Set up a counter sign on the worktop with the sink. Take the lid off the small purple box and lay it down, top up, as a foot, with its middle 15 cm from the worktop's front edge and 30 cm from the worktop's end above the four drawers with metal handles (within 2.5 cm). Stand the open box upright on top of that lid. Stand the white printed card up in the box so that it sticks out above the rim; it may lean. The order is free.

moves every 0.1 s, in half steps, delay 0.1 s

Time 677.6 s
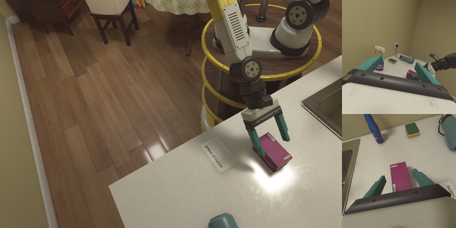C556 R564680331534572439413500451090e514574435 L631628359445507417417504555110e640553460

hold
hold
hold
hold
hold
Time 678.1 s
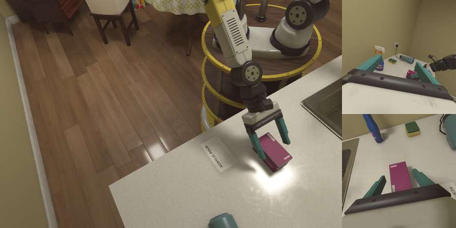C556 R564681331534571439413500451090e513575434 L631628359445507417417504555110e640553460

hold
R502498504
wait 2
R497498503500500500473
hold
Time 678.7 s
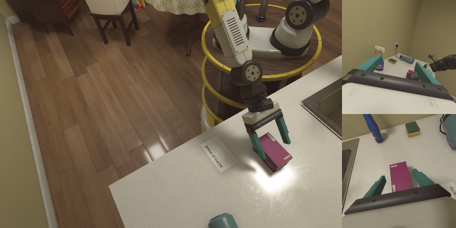C556 R564681331534571439413500451090e513575434 L631628359445507417417504555110e640553460

R500498503
hold
hold
hold
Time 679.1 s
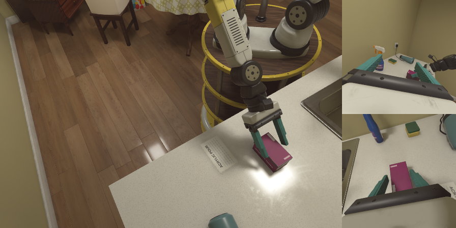C556 R564681331534571439413500451063e513575434 L631628359445507417417504555110e640553460

hold
hold
R500498503500500500496
hold
R499496501500500500497
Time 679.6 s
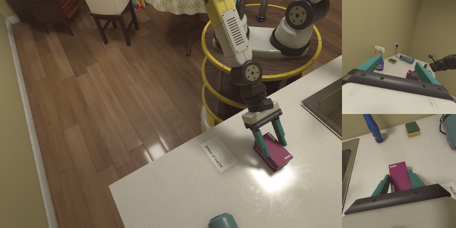C556 R565681331534572439413500451060e514575434 L631628359445507417417504555110e640553460

R496478502
R492462500
R473456494500500500496
R448464486500500500508
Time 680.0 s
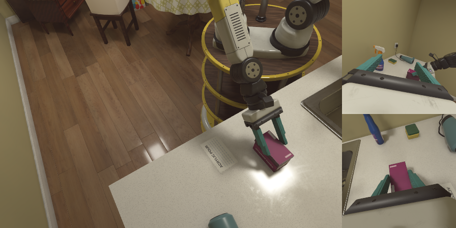C556 R563675331534572439413500451060e521570438 L631628359445507417417504555110e640553460

R425480481
R411494476
R405500474
R405500474
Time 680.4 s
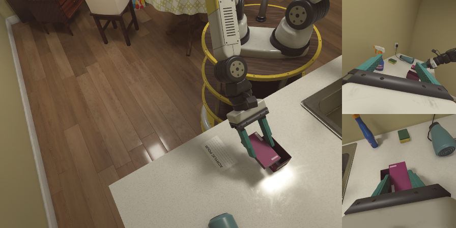C556 R546672325535572440413500451060e518571437 L631628359445507417417504555110e640553460

R405498474
R407500475
R407506475
R414514476
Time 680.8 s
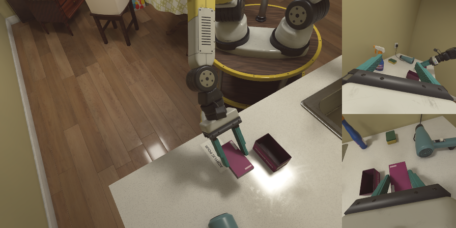C556 R526672319535572440413500451060e512576433 L631628359445507417417504555110e640553460

R424520480
R438524485
R454524488e469534483
R467522492
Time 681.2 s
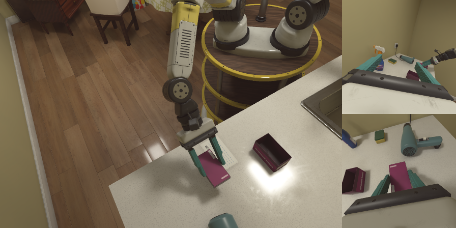C556 R510678314535572440413500451060e506584429 L631628359445507417417504555110e640553460

R484512497
hold
hold
hold
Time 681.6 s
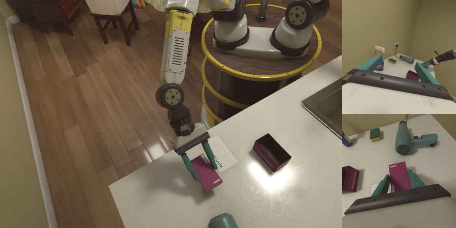C556 R507680313534572439413500451060e504585428 L631628359445507417417504555110e640553460

R500502503
R500516503
R500534503
R500542503
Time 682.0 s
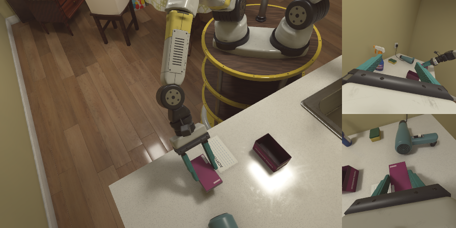C556 R507683313534572439413500451060e503587427 L631628359445507417417504555110e640553460

R501540501
R501532501
R500522503
hold
